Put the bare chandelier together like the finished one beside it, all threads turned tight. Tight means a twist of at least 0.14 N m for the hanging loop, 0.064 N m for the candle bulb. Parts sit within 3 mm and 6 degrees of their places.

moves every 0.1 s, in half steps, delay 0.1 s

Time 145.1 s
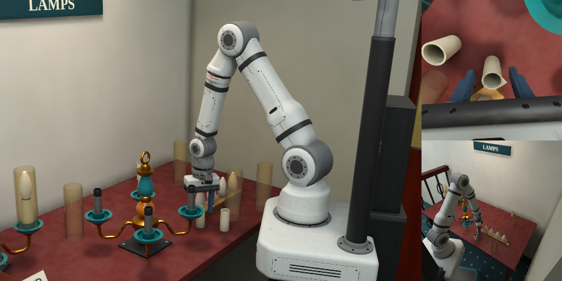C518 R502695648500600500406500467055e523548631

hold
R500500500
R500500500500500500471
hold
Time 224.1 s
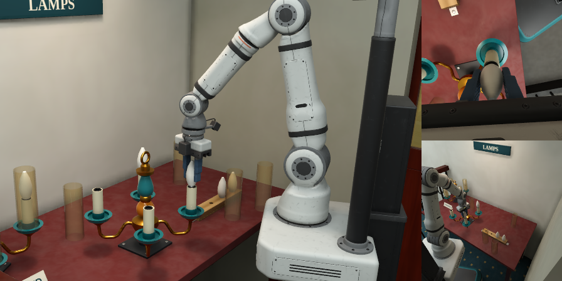C518 R494652618500600500565500424033e555526597

R498500499500614500500
R497500501500614500500
R497500501500614500500
R497500501500614500500
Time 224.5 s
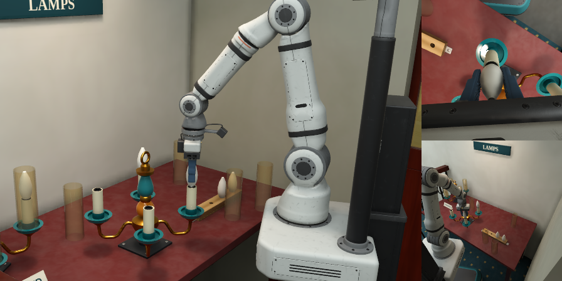C518 R494652618500600500477500403033e555526597

R497500501502614501500
R497500501502614501500
R499500502500614500500
R499500502500614500500
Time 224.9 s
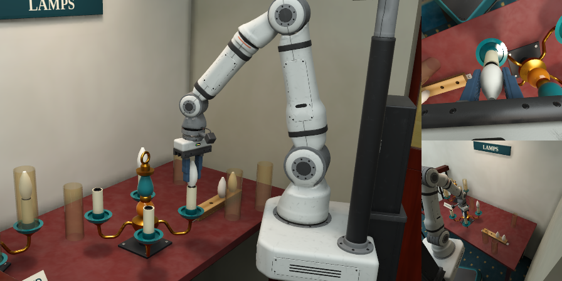C518 R494652618500600500413500452033e555526597

R499500502500614500500
R499500502500614500500
R499500502502612501500
R500500500501612498500
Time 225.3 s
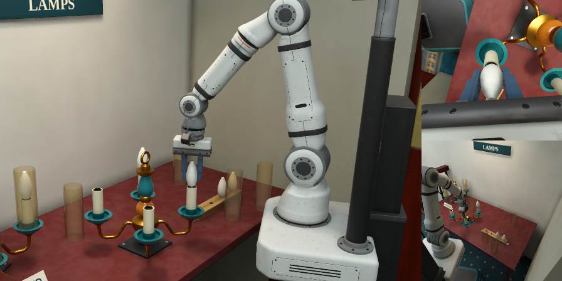C518 R494652618500600500403500522033e555526597

R500500500500612500500
R500500500500614500500
R500500500500614500500
R500500500500612500500
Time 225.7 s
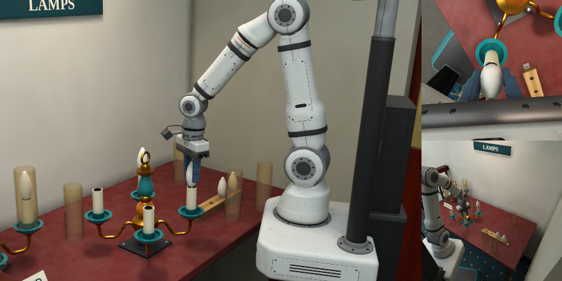C518 R494652618500600500451500587033e555526597

R500500500500604500500
R500500500500566500500
R500500500500524500500
hold
